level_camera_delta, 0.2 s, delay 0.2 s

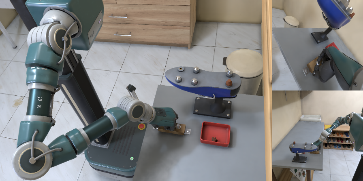R -24 871 496, 1 100 0, 97 0 24, 5, tips 18 32 106, 18 60 108, 6 44 71, -10 40 63, -21 40 57. Base. Camera 896, -12 78 61, 99 16 0

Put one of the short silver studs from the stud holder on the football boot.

R500485501500500500495t500504498i501493497m500500496r500500496l500500497 B500500500
